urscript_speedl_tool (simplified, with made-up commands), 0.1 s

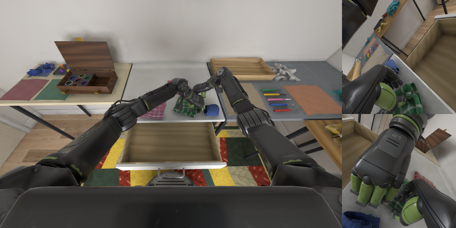R 166 563 495, -1 100 -7, -98 0 20, 25, tips 15 27 124, 21 66 125, 4 67 125, -12 67 121, -28 70 109. L 145 561 414, 4 99 15, -98 1 20, 25, tips 15 -27 124, 21 -67 125, 4 -67 125, -13 -68 122, -28 -69 110. Base. Head 0 55. Camera 1363, 0 82 57, 100 0 0

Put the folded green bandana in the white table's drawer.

right: speedl(in_tool([-0.002, 0.000, 0.015, 0.00, 0.00, 0.00]), a=5)
right: rq_move(189)
right: set_thumb([0.000, 0.000, 0.000])
right: set_index([0.000, 0.000, 0.000])
right: set_middle([0.000, 0.000, 0.000])
right: set_ring([0.000, 0.000, 0.000])
right: set_little([0.000, 0.000, 0.000])
left: speedl(in_tool([0.002, 0.000, 0.013, 0.00, 0.00, 0.00]), a=5)
left: rq_move(189)
left: set_thumb([0.000, 0.000, 0.000])
left: set_index([0.000, 0.000, 0.000])
left: set_middle([0.000, 0.000, 0.000])
left: set_ring([0.000, 0.000, 0.000])
left: set_little([0.000, 0.000, 0.000])
set_base([0.000, 0.000, 0.00])
set_head([0.00, 0.00])
